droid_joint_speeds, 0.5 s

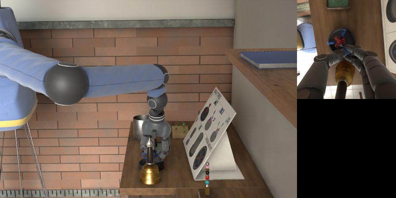R joints 85 60 -94 112 -70 5 159, 679 -299 63, 0 29 -96, 96 -28 -9, 0, tips 0 -9 176, 15 5 178, -15 5 178. Torso joints 687. Base. Camera 496 -1908 721, 10 96 -25, 99 -10 -1

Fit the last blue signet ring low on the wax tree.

[-0.02, -0.01, 0.00, 0.01, 0.02, -0.02, 0.02, 1.00, 0.000, 0.000, 0.000, 0.000, 0.000, 0.000, 0.000, 0.000, 0.000, 0.000, 0.000, 0.000, 0.000]
